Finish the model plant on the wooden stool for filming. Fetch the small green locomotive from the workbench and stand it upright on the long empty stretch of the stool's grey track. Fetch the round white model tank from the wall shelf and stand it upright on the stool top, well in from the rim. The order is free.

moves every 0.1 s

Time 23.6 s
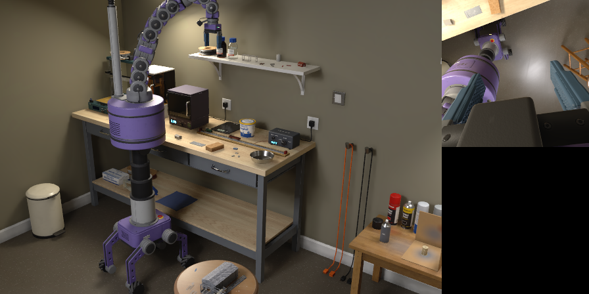C521 R487613962500600500569500427094e429554967

R498498500
R498501500
R498507500e500509500
R497514500e500517500
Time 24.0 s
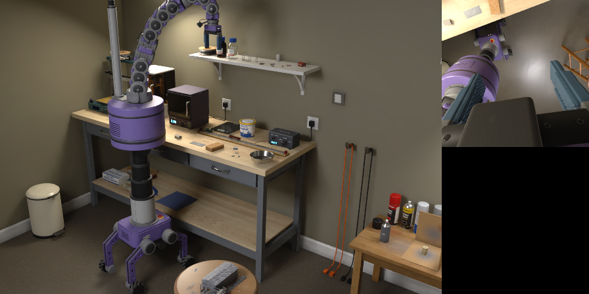C521 R487616962500600500569500427094e429555967

R498521500e500522500
R498525500e500522499
R498522500e500521499
R498517500e501520500
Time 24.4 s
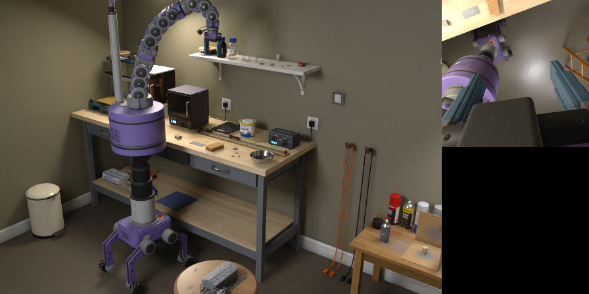C521 R487626962500600500569500427094e429565966

R498518500e501521500
R498520500e501521500
R498519500e501521500
R498517500e501520500
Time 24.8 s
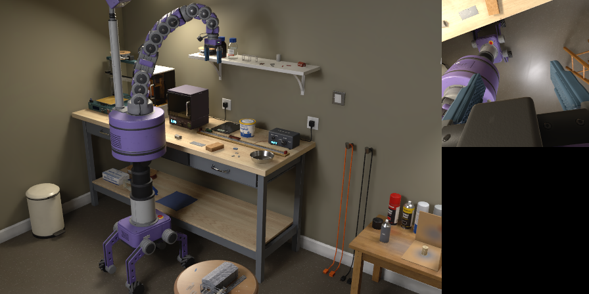C521 R487635962500600500569500427094e429574966

R498512500e501519501
R498505500e502512501
hold
hold
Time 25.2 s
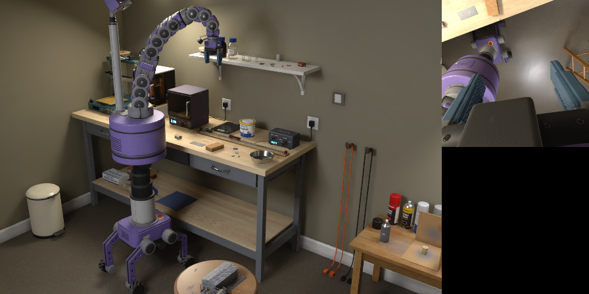C521 R487638962500600500569500427094e430579967

hold
hold
R498504504500500500490
R499510509
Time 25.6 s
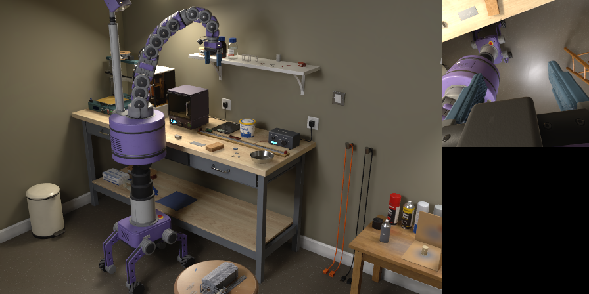C521 R487640963500600500568500427085e429579967

R499518516
R500527522500499499500
R499533528500498499500
R498537531
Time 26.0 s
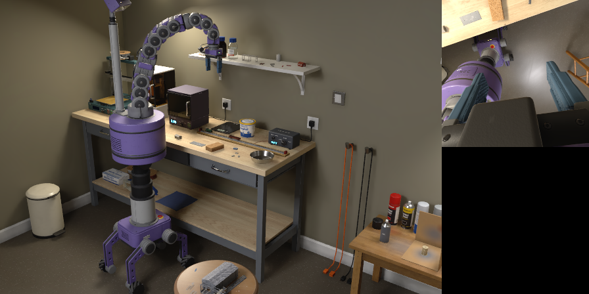C521 R488653974500600500570500428084e429581971

R498539532500499500500
R497538532
R496539533501499499500
R494539533501498499500
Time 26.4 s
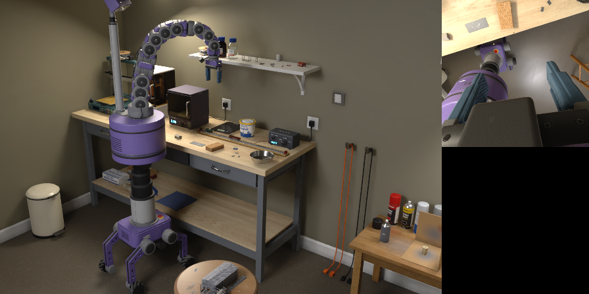C521 R487672988500600500571500429084e432587979

R494538532
R493540532500499499500
R493539532501499499500
R491539532501498500500
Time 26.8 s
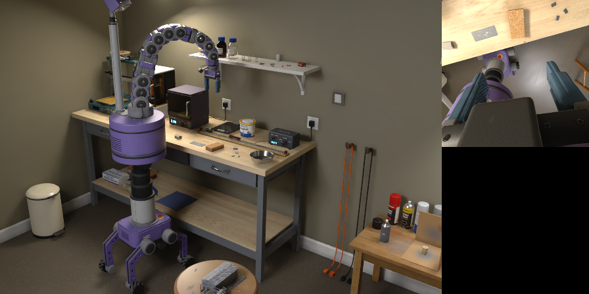C521 R485691999500600500572500431084e435594988

R492538532
R492539531500499499500
R494540533
R498537534501498499500
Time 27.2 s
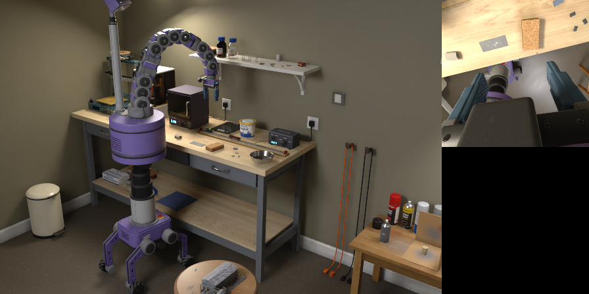C521 R482707999500600499573499432084e440603999

R499537535
R501538536501499499500
R502536536501499499500
R501536536501499499500
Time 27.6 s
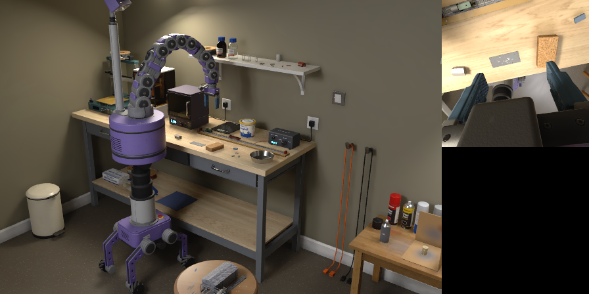C521 R483726999499600499575500434084e447615999

R500535537501498499500
R499536538
R498535538501499499500
R496535537501499499500
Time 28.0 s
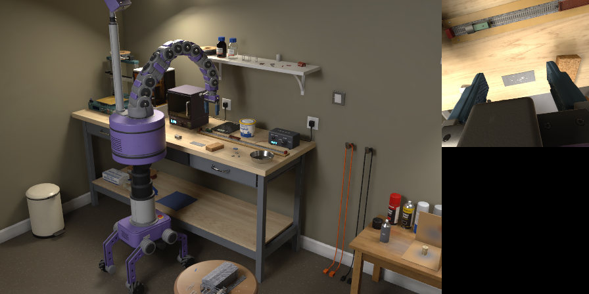C521 R482743999499600499576500435084e452629999

R495535538
R494534537501499499500
R493531534501498499500
R493526528
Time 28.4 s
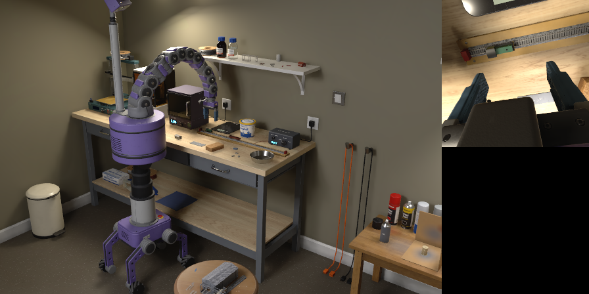C521 R480758999500600499577499437084e452643999

R496517520
R498510512
R498504505
hold
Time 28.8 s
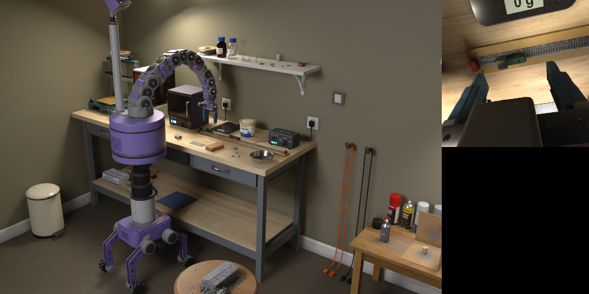C521 R479763999500600499577499437084e452649999

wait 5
R500498499
hold
hold
R499498499
hold
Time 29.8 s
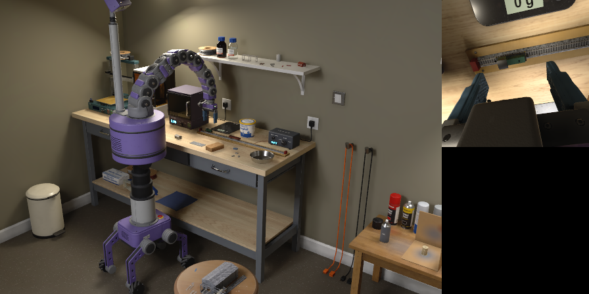C521 R479762999500600500577500437084e452648999

R499501499500500500488
R498506499
R496512500500499500490
R495518501
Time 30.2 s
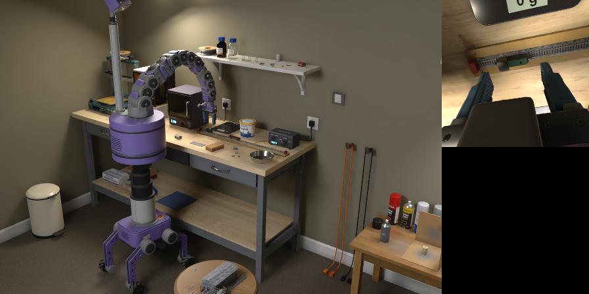C521 R477767999500600499578500437069e452651999

R496521500501499500500
R497519499
R498516499
R499515500
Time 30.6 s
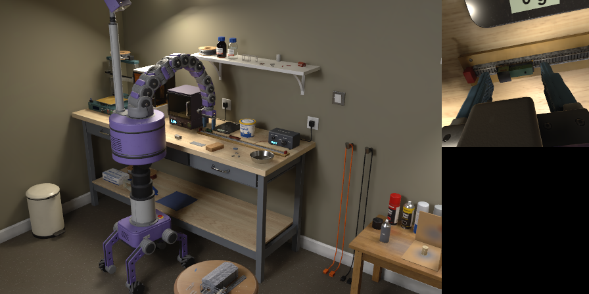C521 R476776999500600500578500438069e454658999

R499512499
R500507499
R500503499
hold
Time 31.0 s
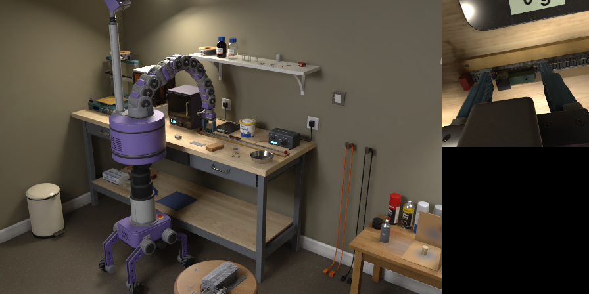C521 R477779999500600500578500438069e454662999

R499498499500500500460
R499498499500500500460
R500499499500500500460
hold
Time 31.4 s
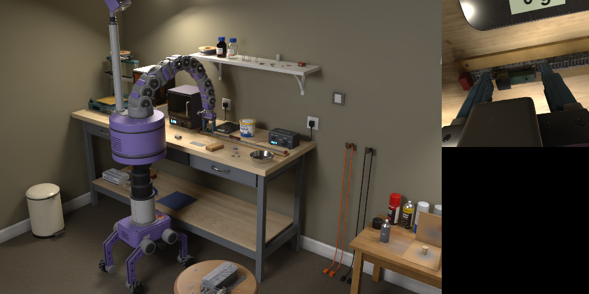C521 R476779999500600500578500438069e454662999

hold
R499498499500500500460
R499498499500500500460
R500498500500500500490
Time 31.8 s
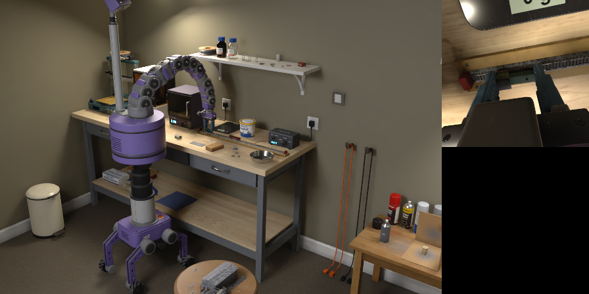C521 R476779999500600500578500438050e454662999

R500499499500500500490
R500499499500500500490
hold
hold
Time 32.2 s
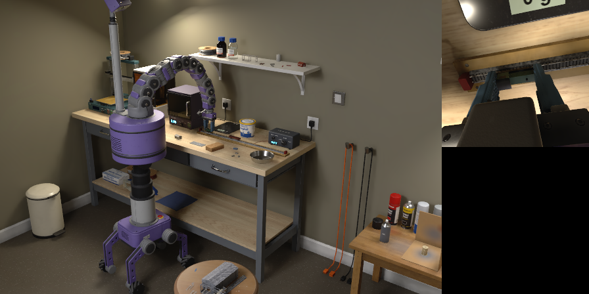C521 R477779999500600500578500438050e454662999

hold
hold
R499494499
R499489499
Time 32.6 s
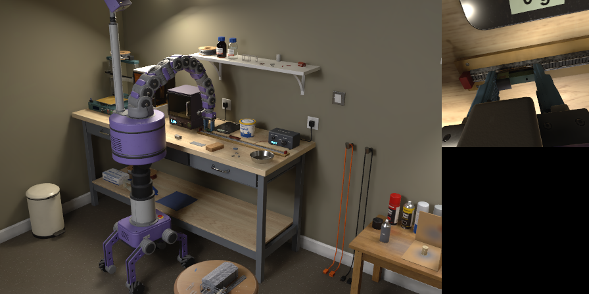C521 R476778999500600500578500438050e454662999

R500481497
R502475493500501500500
R505473484500504500500
R508474475500506500500
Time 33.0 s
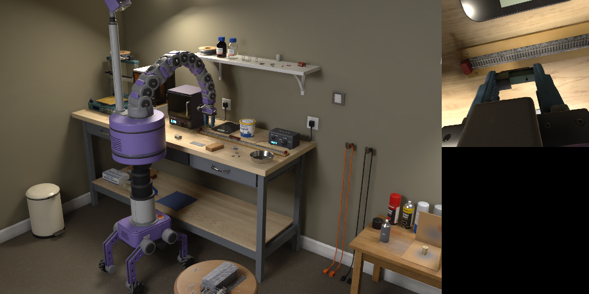C521 R477769999500600500577500436050e453653999

R512476466500508500500
R515479458500510500500
R516481454500510500500
R518480453499510500500
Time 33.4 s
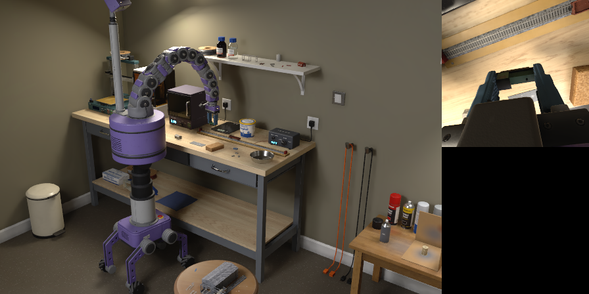C521 R485759999501600501566500425050e458643999

R517481453499511501500
R516483453500511501500
R516482453500511500500
R516481454499511500500
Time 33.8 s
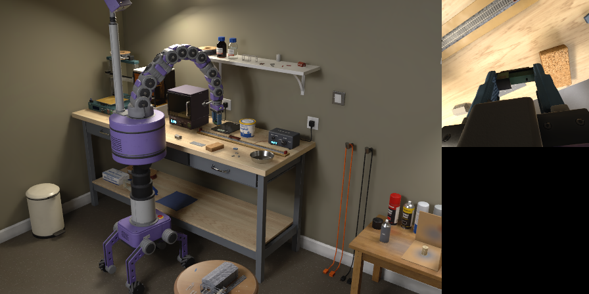C521 R492751999500600501552501415050e462636999

R514483459499509500500
R512486465499508500500
R508490475499506500500
R505493485499504500500
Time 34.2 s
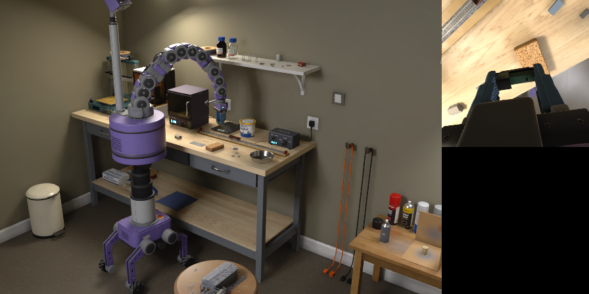C521 R497746999500600501544501410050e465632999

R502496493
hold
R498498499
R498498500
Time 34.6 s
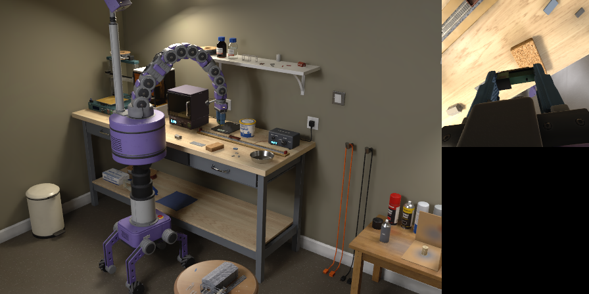C521 R497746999500600500542500409050e465632999

hold
hold
hold
R498498501
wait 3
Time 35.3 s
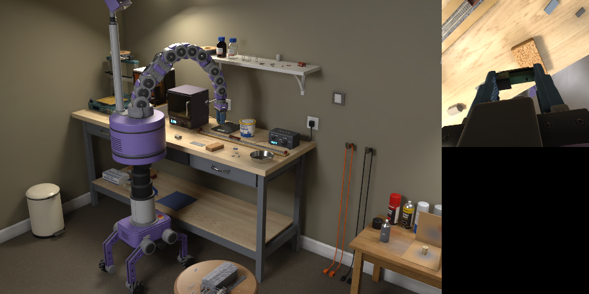C521 R497746999500600500542500409050e465631999

B499499500
B497495500
B494490500
B491484500
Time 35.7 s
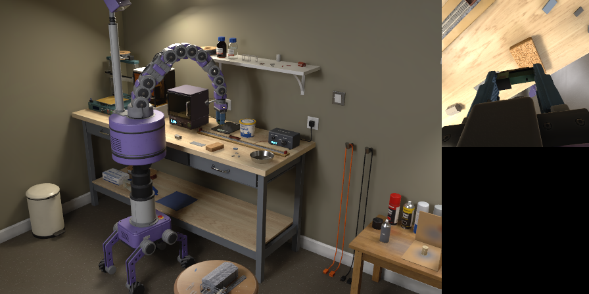C521 R497745999500600500542500409050e465631999

R501499497501500500500 B488478500
B485474500
B481469500
B479465500
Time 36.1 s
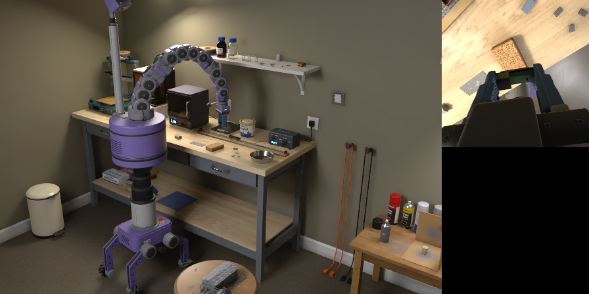C521 R501746998500600500542500409050e469632988

B476461500
B474457500
B472453500
B470450500
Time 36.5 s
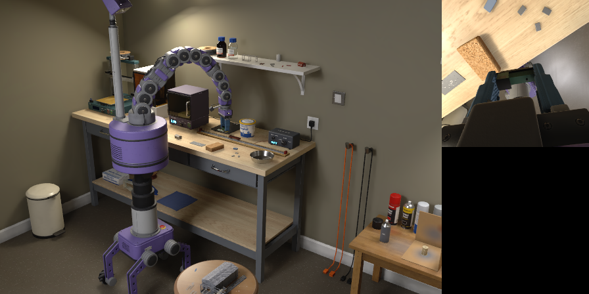C521 R505745976500600500542500409050e473632966

B468447500
B466443500
B465442500
B465440500
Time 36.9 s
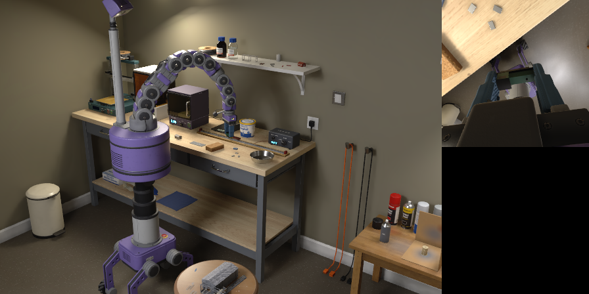C521 R511746948500600500542500409050e479632938

B464440500
B463439500
B463439500
B464439500
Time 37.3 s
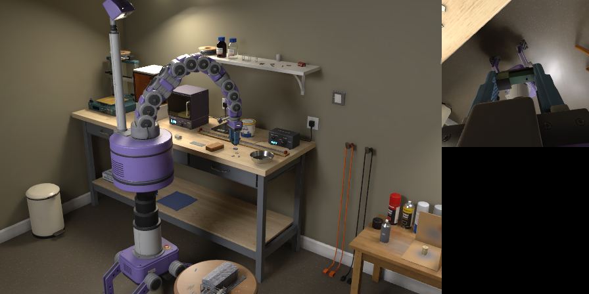C521 R518745917500600501542500409050e486631907

B464440500
B465441500
B465442500
B467445499
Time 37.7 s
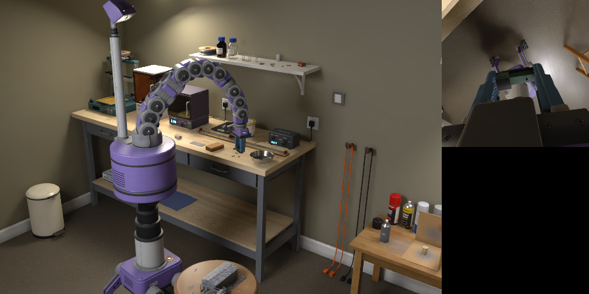C521 R525746887500600501542501409050e492631877

B468446499
B471450500
B472453500
B474457500
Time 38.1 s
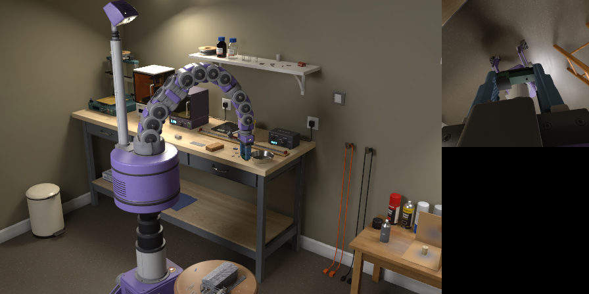C521 R531746861500600501542501409050e498631852

B477461500
B480466500
B482470500
B485475500
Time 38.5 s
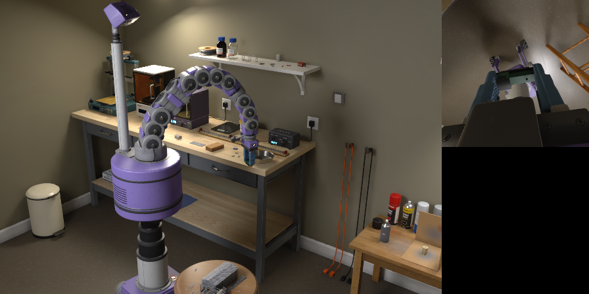C521 R535746843500600501542501409050e502631834

B488480500
B491485500
B494490500
hold
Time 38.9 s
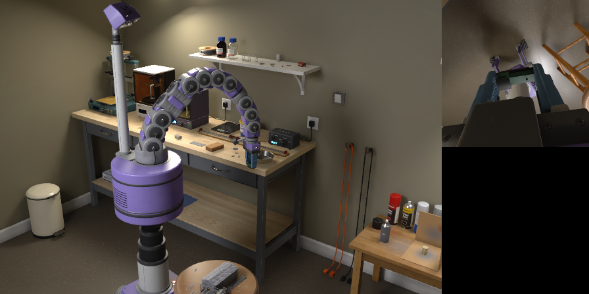C521 R536746835500600501542501409050e503631826

hold
hold
hold
hold
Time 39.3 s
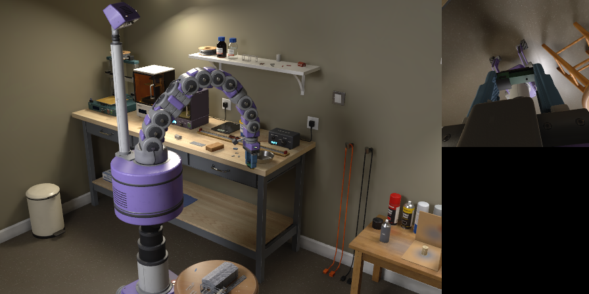C521 R536746835500600500542500409050e503631826

hold
R502499494500501500500
R504498487500503500500
R508498477500505500500
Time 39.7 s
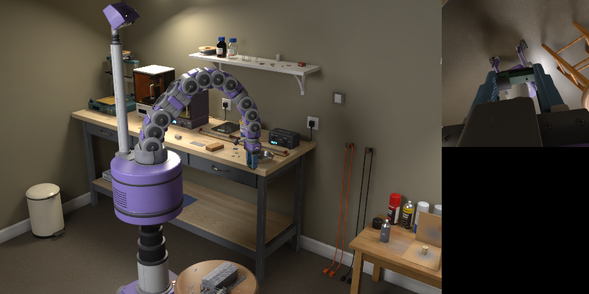C521 R538746832500600501540500408050e505631823

R512499468500507500500
R514502459500509500500
R515504454500511500500
R514508452499511499500
